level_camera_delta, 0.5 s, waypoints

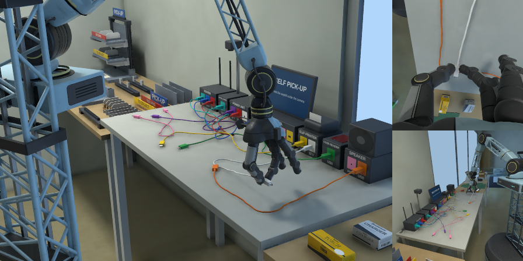R 172 626 1377, 4 100 -5, 80 0 60, 7, tips 0 -17 175, 30 99 175, 0 13 177, -30 100 174. Base. Camera 705, -1 33 94, 100 4 0

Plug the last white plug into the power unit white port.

R497472522500495500493t500515493i500500500m500477489r500499501 B500500500
